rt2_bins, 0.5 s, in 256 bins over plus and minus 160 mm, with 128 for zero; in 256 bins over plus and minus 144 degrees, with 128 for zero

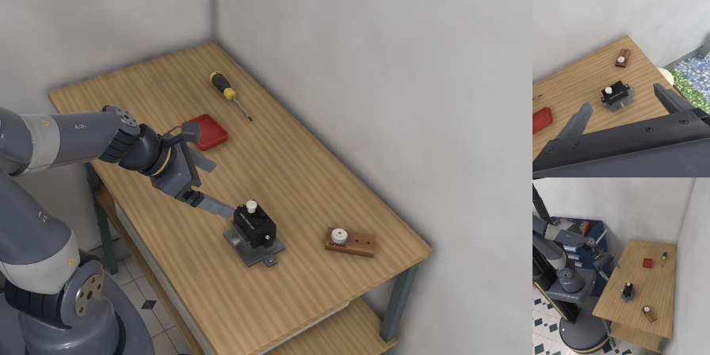R 370 28 219, 66 -27 -70, -35 -94 3, 110. Base. Camera -57 -607 997, 46 54 -70, 78 -62 4

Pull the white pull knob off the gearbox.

0 141 152 129 129 128 131 0 128 128 128
